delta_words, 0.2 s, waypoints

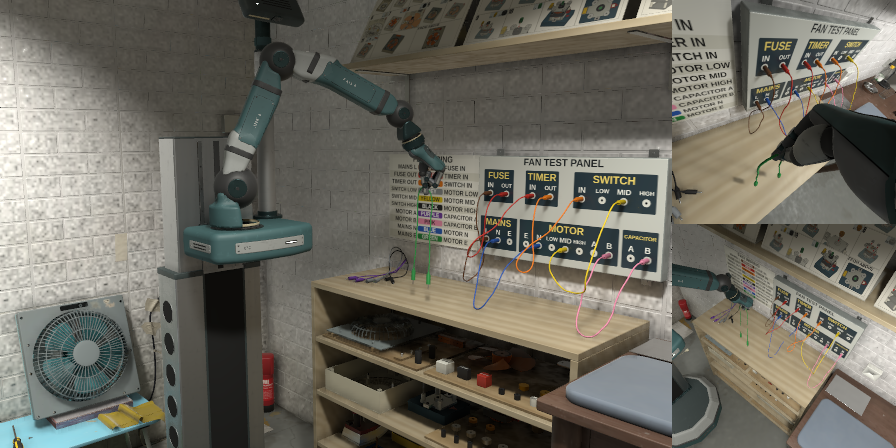R 258 142 1732, -13 93 35, 93 24 -28, 0, tips 8 49 122, 19 40 121, 6 46 62. Base. Camera 457, 0 14 99, 100 1 0

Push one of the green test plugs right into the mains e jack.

R right 32 down 10 near 38 tipaway 1 cw 7 open 1t510524489i505481488m500499500 B500500500
